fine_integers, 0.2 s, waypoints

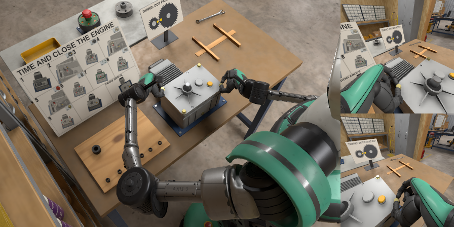R 393 -97 1006, 48 32 -82, 55 -83 0, 2, tips 18 34 106, 19 57 108, 7 44 67, -10 42 59, -22 40 54. L 518 90 1004, -24 -52 -82, -91 42 0, 2, tips 17 -35 106, 19 -58 108, 6 -45 63, -10 -42 56, -22 -42 51. Base. Camera 5 471 1926, 39 -32 -87, -63 -78 0
39298,-9743,100553,-27171,-8197,-8579,169,1836,3399,10639,1915,5737,10797,679,4397,6688,-1030,4188,5928,-2152,4017,5404,51827,8968,100411,13952,-21856,4366,158,1742,-3477,10587,1876,-5803,10839,620,-4465,6272,-976,-4179,5615,-2182,-4153,5080,0,0,0

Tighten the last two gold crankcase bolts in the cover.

39311,-9764,100326,-28914,-4212,-9001,27,1923,4712,9928,2108,4508,10036,679,4398,6594,-1011,4172,5940,-2140,4108,5316,51697,8773,100282,10183,-23534,3161,31,2023,-5217,9545,2225,-3916,9526,622,-4436,6333,-986,-4183,5617,-2121,-4094,5116,5,12,0
